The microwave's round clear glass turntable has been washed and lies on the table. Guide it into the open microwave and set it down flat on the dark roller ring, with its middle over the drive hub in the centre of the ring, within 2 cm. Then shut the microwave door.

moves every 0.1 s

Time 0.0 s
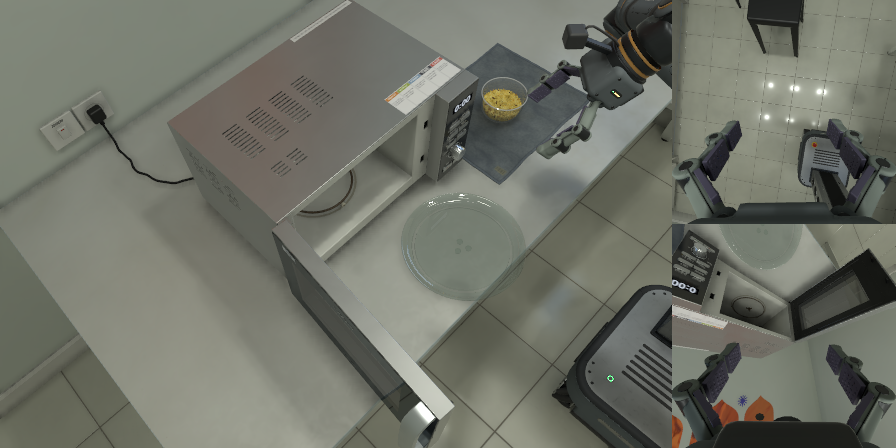C560 R564658386438578499491491401106e620665446 L697707226483593467421507560106e787654259

R501499501 L501499501
R501497501e500497500 L501497500e500497500
R501490501e500491500 L501490500e500492500
R501481501e501481500 L501481500e500484499
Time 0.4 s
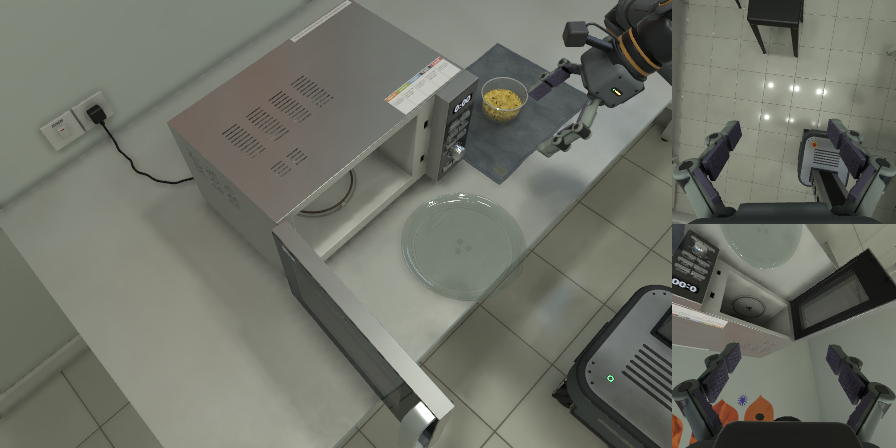C560 R564656386438578499491491401106e621663446 L697705226483593467421507560106e787653259

R502472500e509465503 L502473501e499470503
R502468500e517454504 L502468501e499461506
R501468501e515456504 L501469501e498462506
R501471501e507467501 L501472500e499469503
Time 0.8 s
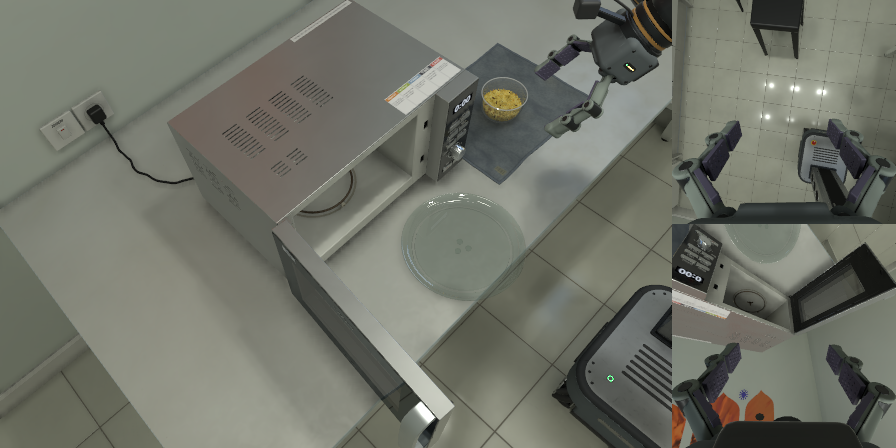C560 R564645386438578499491492401106e625649448 L697694227484593467421508560106e787641261

R501474500e499476500 L501475500e500475500
R500480499e485493496 L500480500e501486494
R501487500e480505494 L501487500e501495493
L501495501
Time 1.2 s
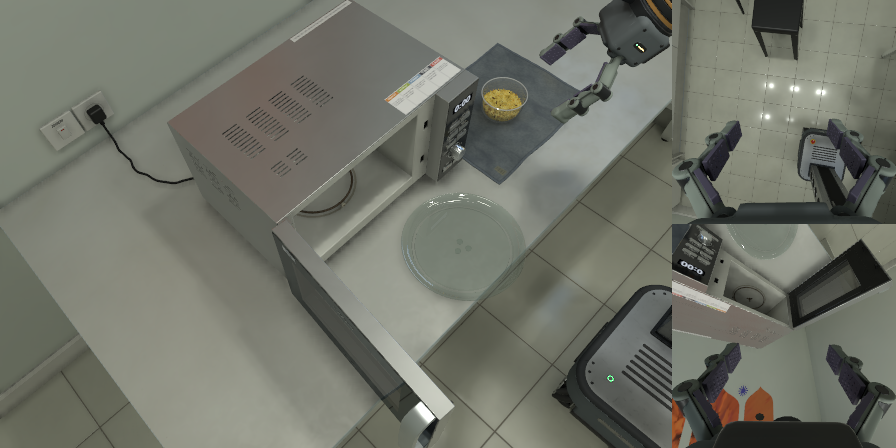C560 R564639386438578498492491401106e622645447 L697688226483593467421507560106e787635260

L501499501
hold
hold
hold
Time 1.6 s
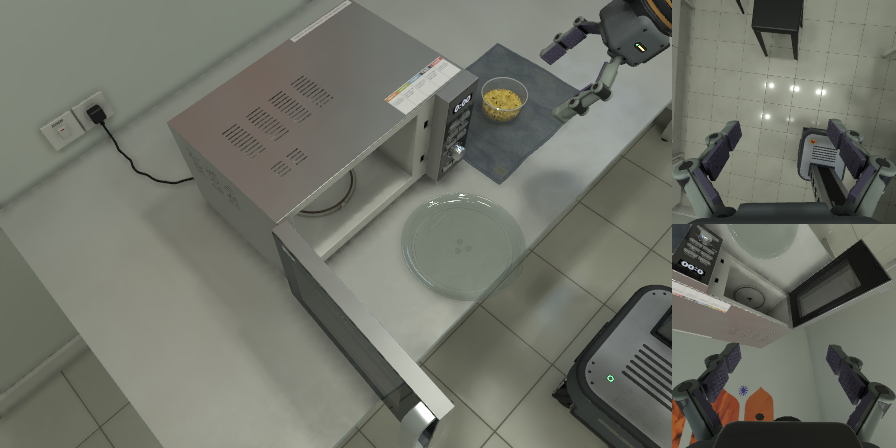C560 R564639386438578499491491401106e620645446 L697688226483593467421507560106e787635259

hold
R499501499
R496506496499503500500
R490515492497506500500
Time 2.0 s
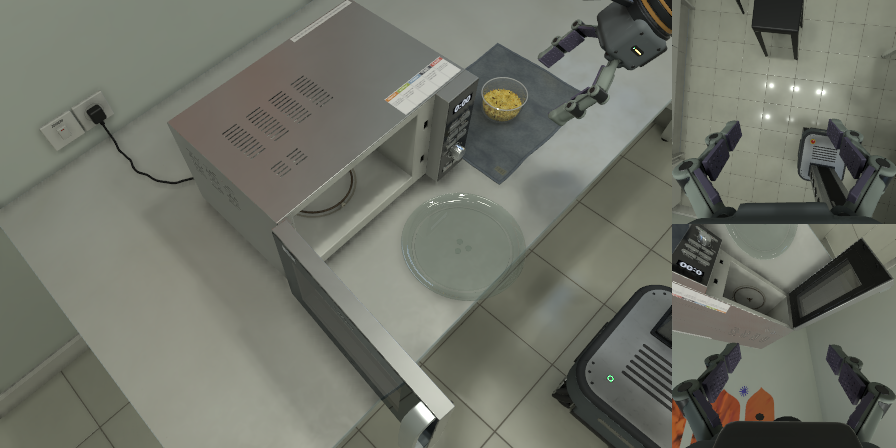C560 R563640385438578500489491401106e620645446 L697688226484593467421507560106e787635259

R484526487495510500500
R478538480493514500500e475524485
R475551475492518500500e478525485
R476563472490521501500e477533482
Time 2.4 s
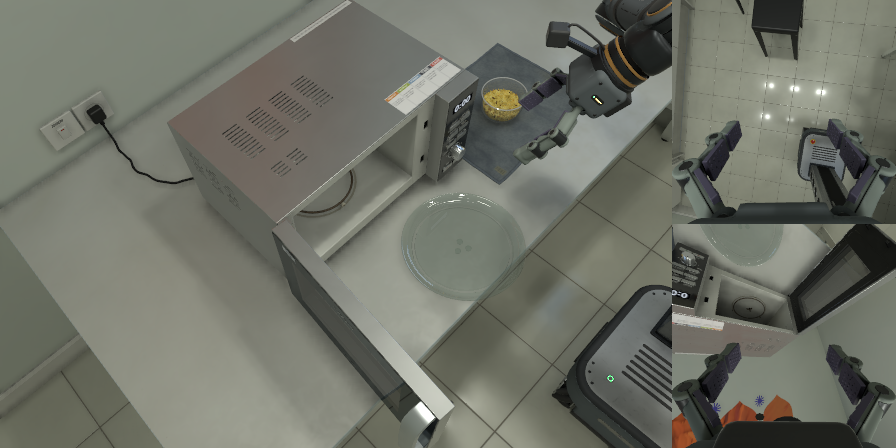C560 R555655377439579504471483406106e612653441 L697688226484593467421507560106e787635259

R480573470487524501500e475550479
R485582470484526502500e480559475
R491588471482528503500e488567476
R500591475481530504500
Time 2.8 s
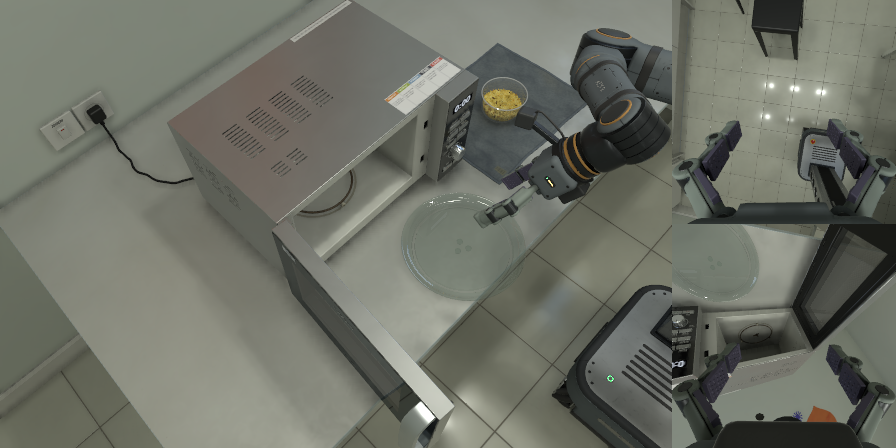C560 R549685366439579509444465425106e605672432 L697688226484593467421507560106e787635259

R509591480480531505500
R518588486480532505500
R525583492480533505500
R532576499480534505500
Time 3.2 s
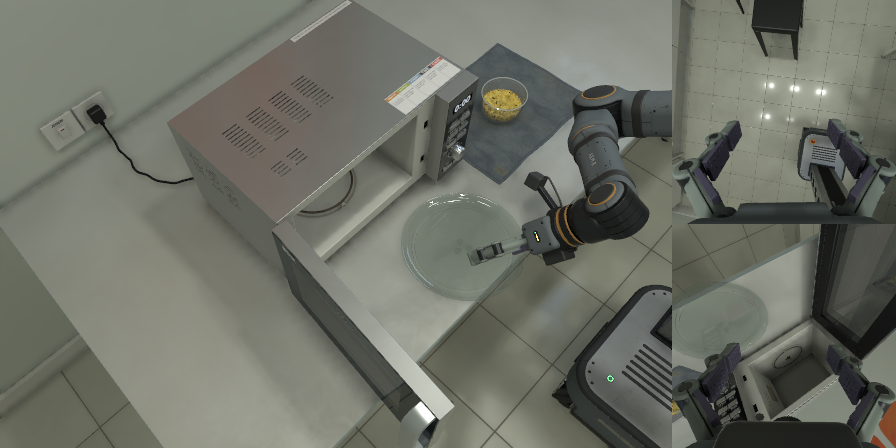C560 R555717361439578514423447464106e611700426 L697688226484593467421507560106e787635259

R537569506482535505500
R540560512484535506500
R542552516486534506500
R541543519489532506500
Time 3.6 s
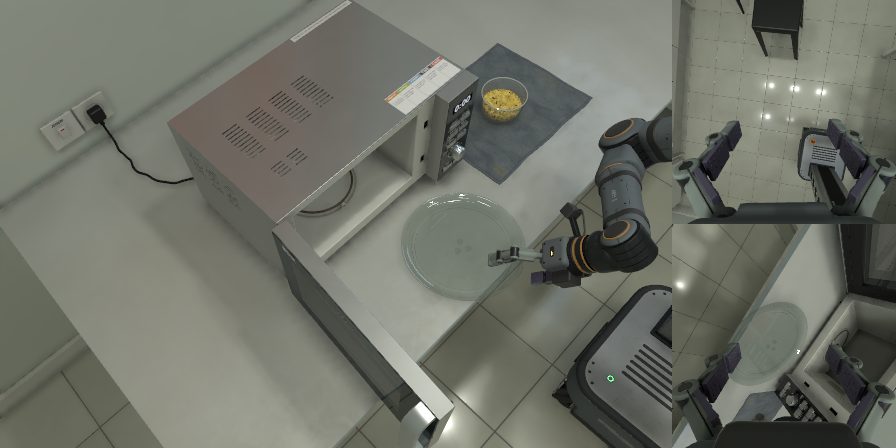C560 R569739365441578523422438511106e631720422 L697688226484593467421507560106e787635259

R539534520491529505500
R534526520493525504500
R529519518495521504500
R522514515497516503500
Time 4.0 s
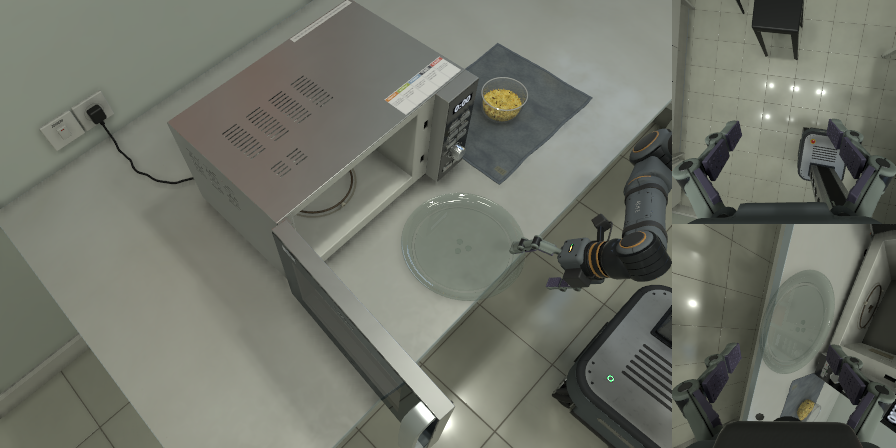C560 R581748372446577534433436539106e649728421 L697688226484593467421507560106e787635259

R514508510499510502500
R507503505
hold
R500500501500500500500
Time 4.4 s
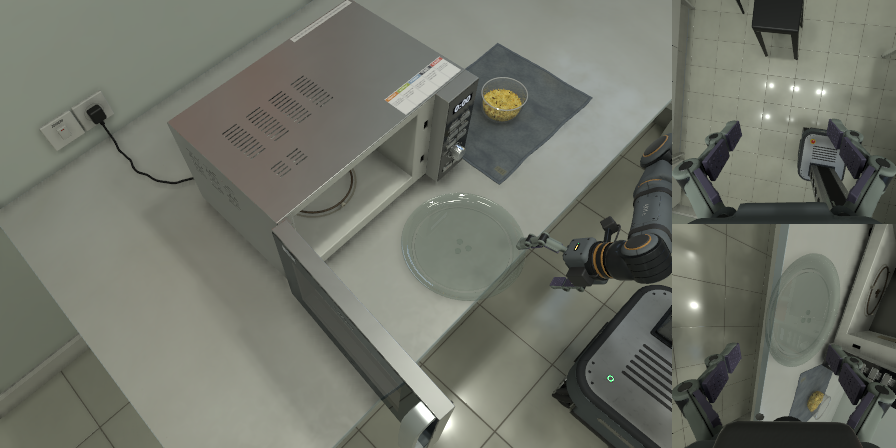C560 R584750374447577537437436543106e654730419 L697688226484593467421507560106e787635259

hold
R500499501
R501499501500500500473
R502507503
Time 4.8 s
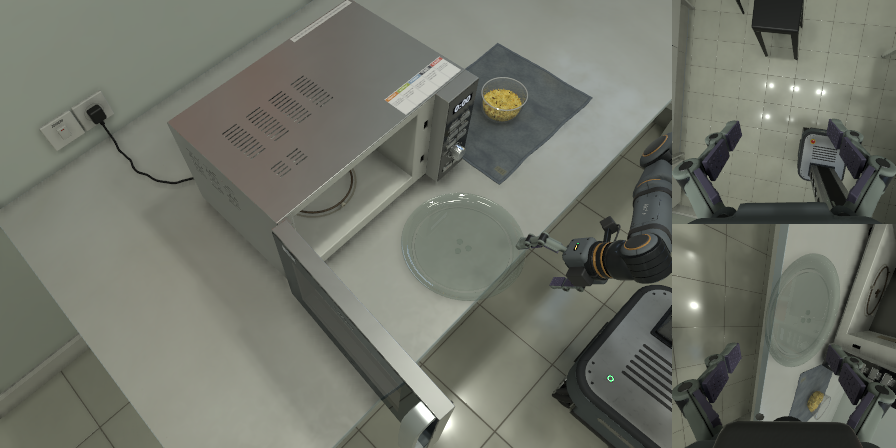C560 R583750374447576537437436543106e654730420 L697688226484593467421507560106e787635259

R503517505500499500460
R503528507500498500460
R503534509500497500460
R499533509499497500460
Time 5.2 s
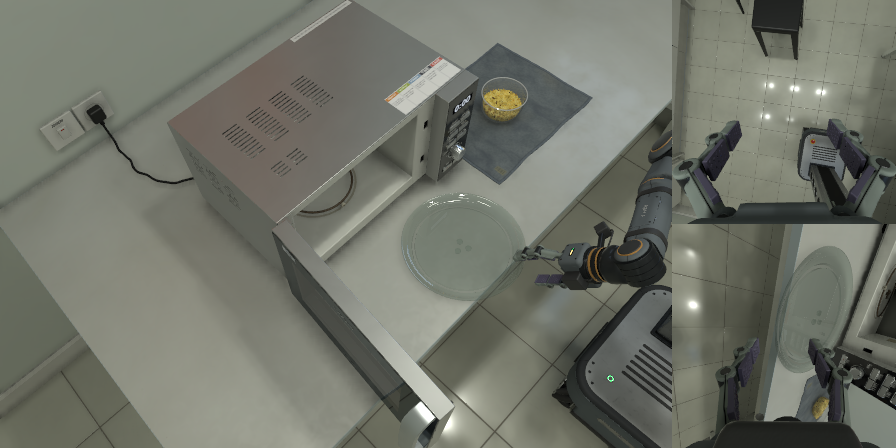C560 R584760376446576536436435541059e659729422 L697688226483593467421507560106e787635259

R495527510499498500470
R493520508
R493514507
R495508505
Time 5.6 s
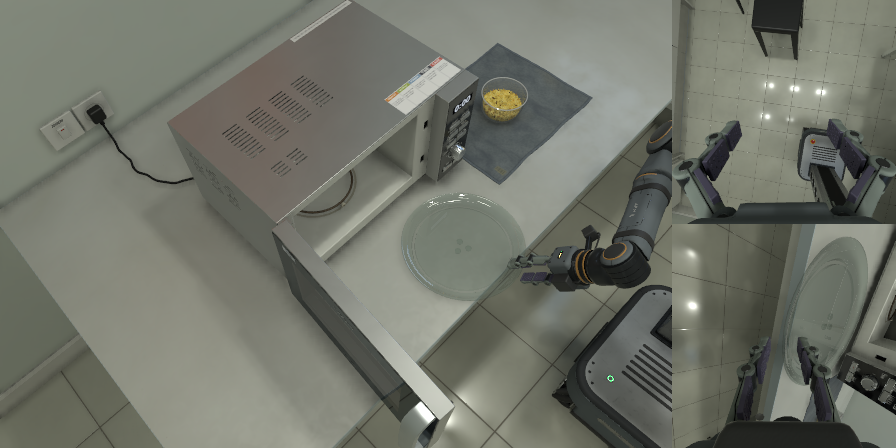C560 R582768379446577535435436541036e658727426 L697688226483593467421507560106e787635259

hold
hold
R501500500500500500464
hold
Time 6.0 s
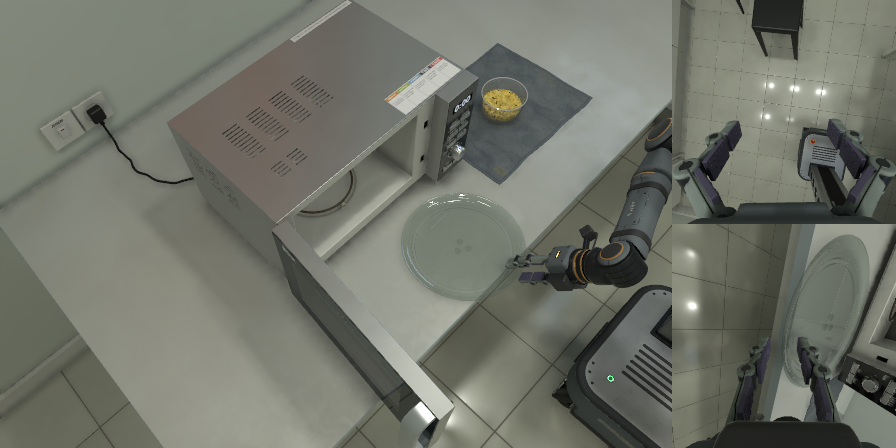C560 R581768379446577535435436541036e657726427 L697688226483593467421507560106e787635259

hold
R500499501
hold
hold
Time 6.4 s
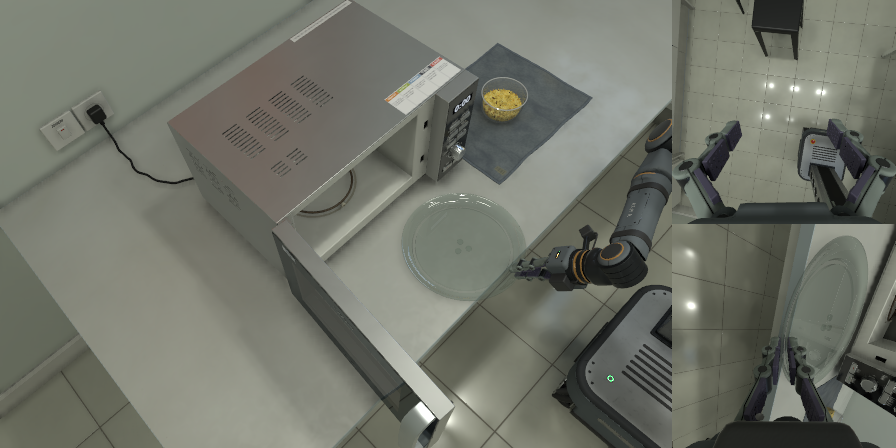C560 R581768379445576535435435540009e658726427 L697688226483593467421507560106e787635259

hold
hold
R509500495
R517500490
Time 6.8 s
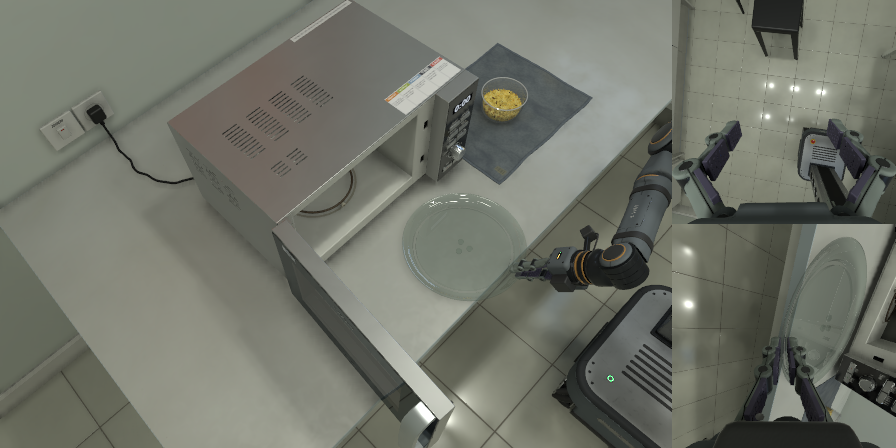C560 R582768379445576535435435539008e659727426 L697688226484593467421507560106e787635259

R522500486
R520500487
R514500492
hold
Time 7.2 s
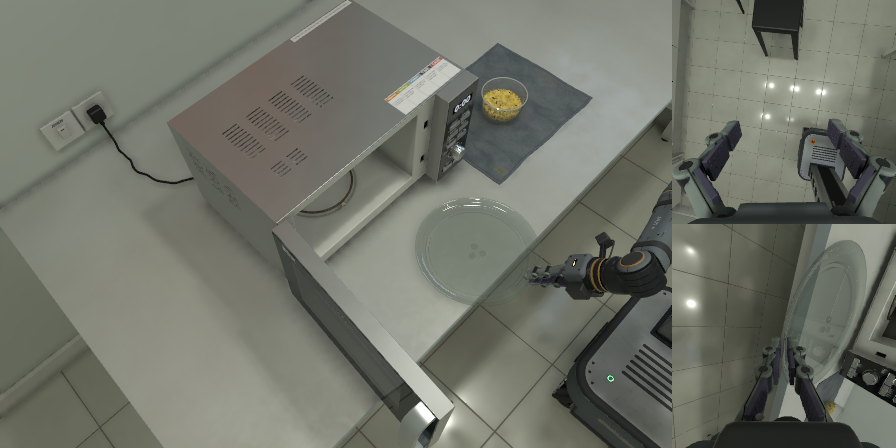C560 R588768375445576536435435539008e671731417 L698688226484593467421507560106e787635259

hold
hold
R501500499
hold
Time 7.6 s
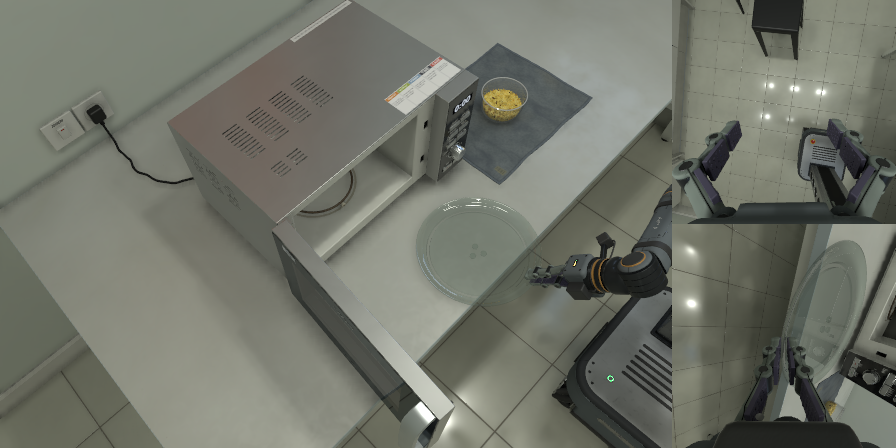C560 R588768375445576536435435539008e671731417 L697688226483593467421507560106e787635259

hold
R501500500498500500528
hold
hold
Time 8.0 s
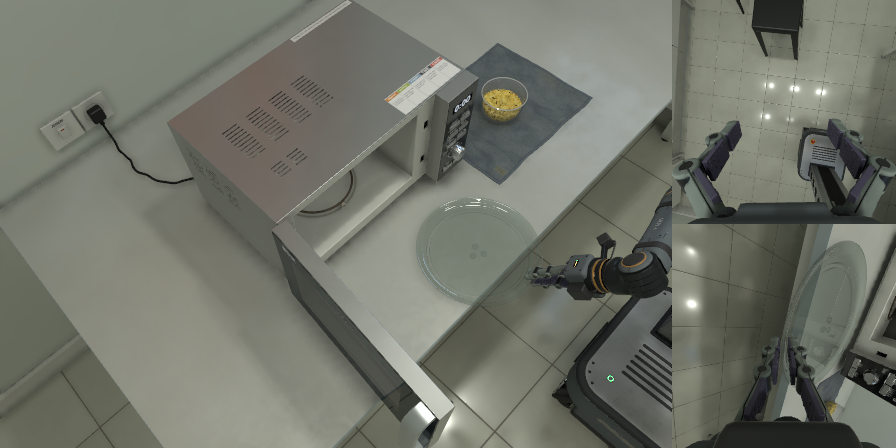C560 R588768375445576535435435540014e672732416 L698688226483593467421507560106e787635259

hold
hold
hold
R500500501
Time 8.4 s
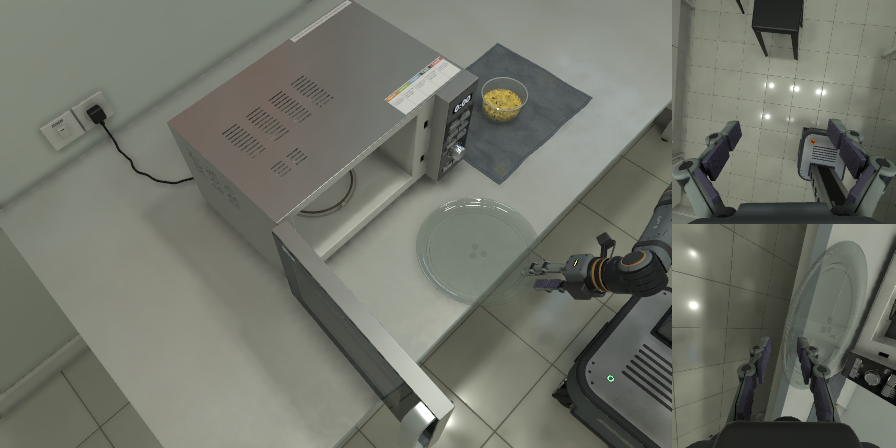C560 R588768375445576535435435540036e671731417 L697688226483593467421507560106e787635259

R498501503502500503500
R495503505504500507500
R491505509507500511500
R488506511509500515500
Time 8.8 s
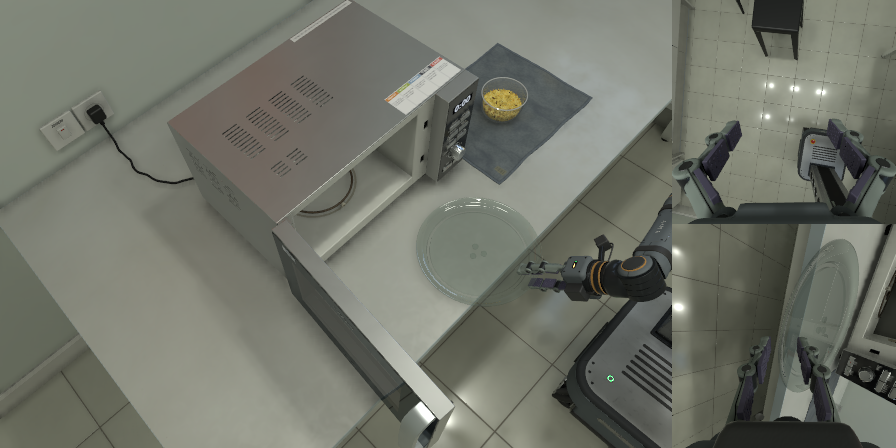C560 R586769377439569539442428537036e674732415 L698688226483593467421507560106e787635259

R487506512511500517500
R488506511512500518500
R492503509512500518500
R495502506512500518500
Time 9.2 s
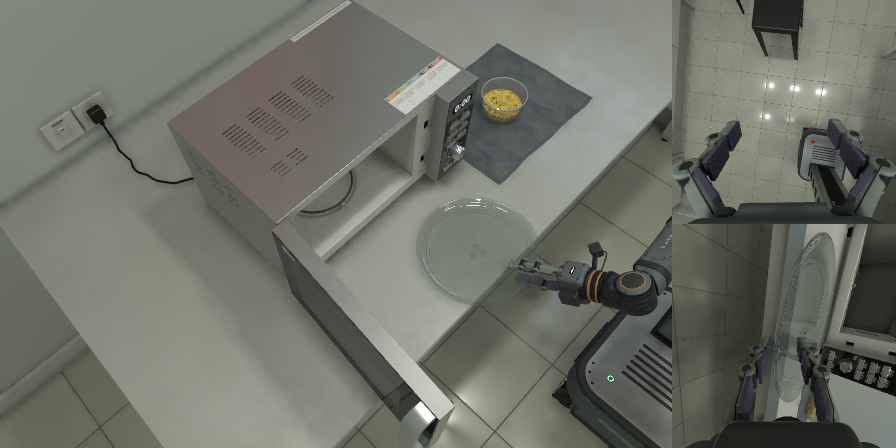C560 R582771380426548547460412526036e680732410 L697688226484593467421507560106e787635259

R498500503512499518500
R499500502512499518500
R499500501512499518500
R498500501512500517500
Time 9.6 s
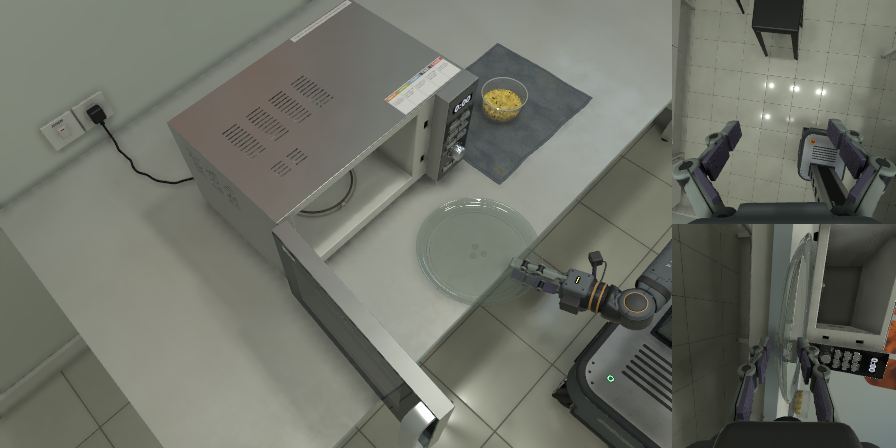C560 R581771380418523552481403512036e684733405 L698688226483593467421507560106e787635259

R498500501511500516500
R499500502509500514500
R500500501507500511500
R500500501505500508500
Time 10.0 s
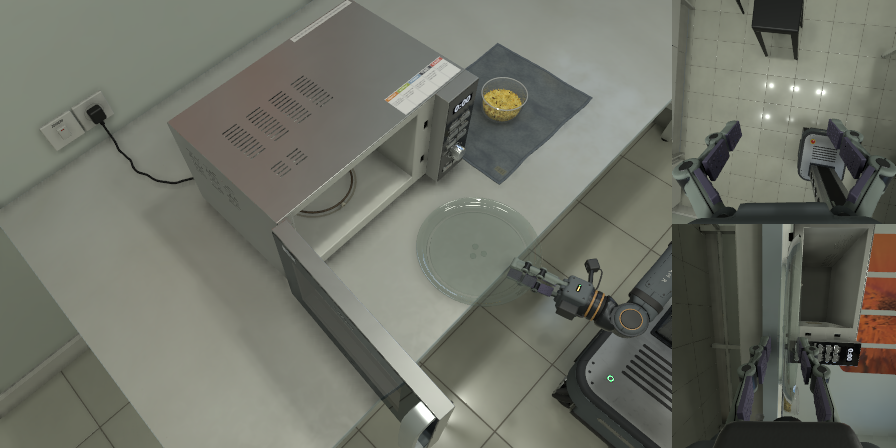C560 R581772381416503554497400501036e682734401 L697688226483593467421507560106e787635259

hold
hold
hold
R501499502500500500464
hold
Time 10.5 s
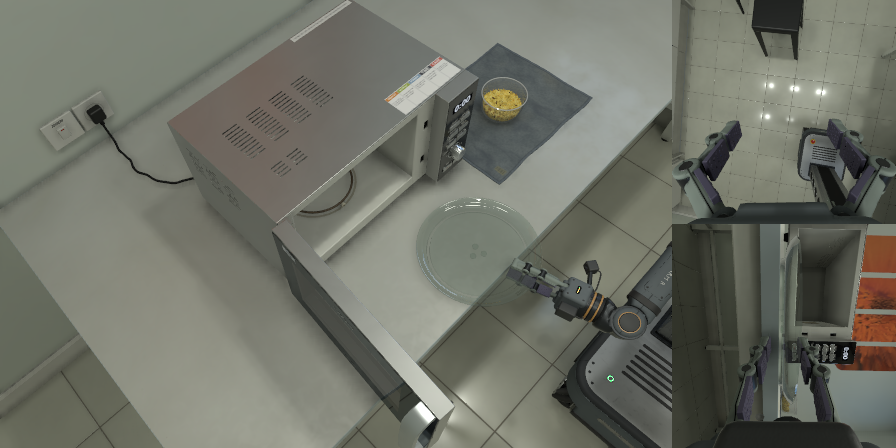C560 R580772380416500553500400500036e681735400 L698688226483593467421507560106e787635259

hold
R500500501
hold
hold
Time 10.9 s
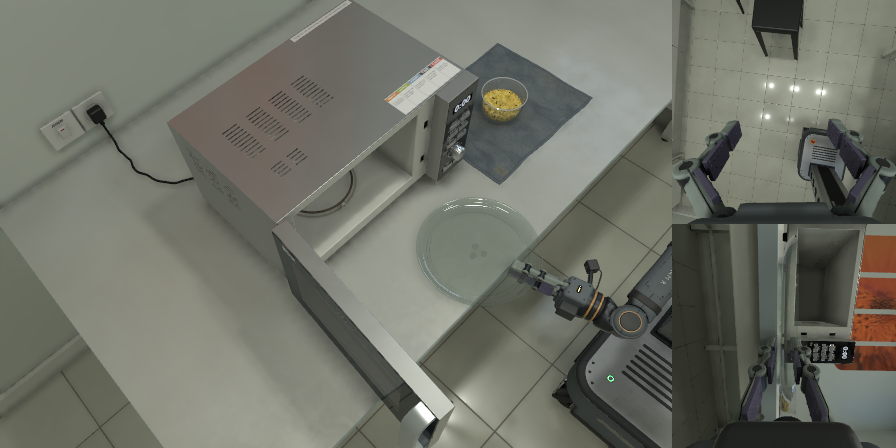C560 R581771381415500553500400500018e681734400 L698688226483593467421507560106e787635259

hold
hold
hold
R498489502501500503500
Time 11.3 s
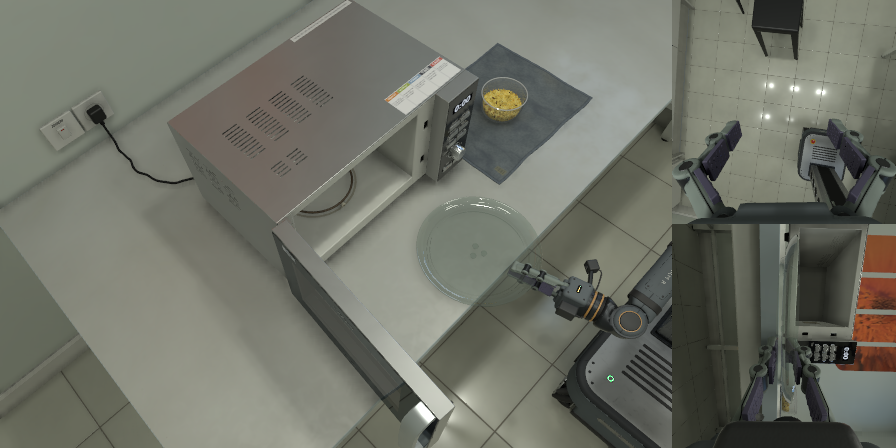C560 R581771381416501554499400500016e681735400 L698688226483593467421507560106e787635259

R495478504502500504500
R492466505504500506500
R490461505505500507500
R484457505504500507500
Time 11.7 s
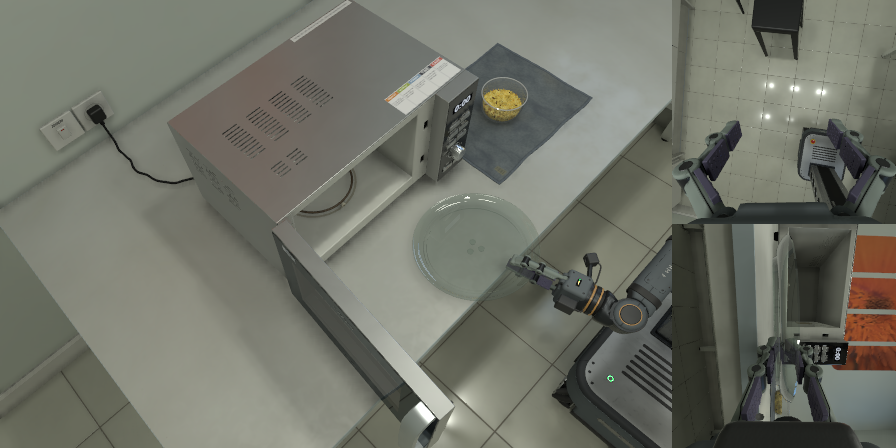C560 R578763382415497553502400498019e681734403 L697688226484593467421507560106e787635259

R478457504503500506500
R472460503
R470464502
R474470501
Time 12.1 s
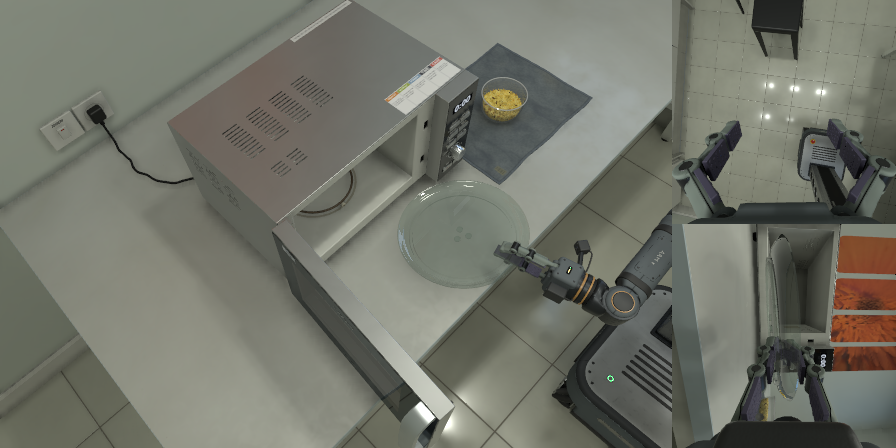C560 R569749383416495554504400497020e673734408 L697688226484593467421507560106e787635259

R481477501
R491486501
hold
hold
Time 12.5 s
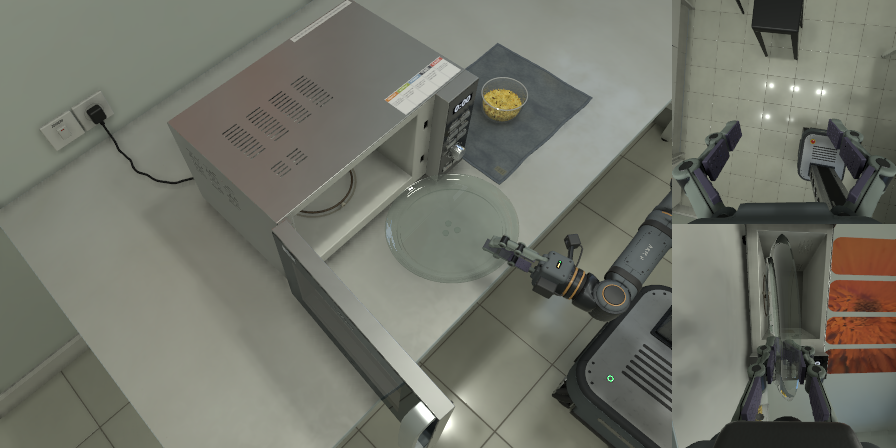C560 R564744383416494553505400497019e668734409 L697688226484593467421507560106e787635259

hold
hold
R487497501
R472497502
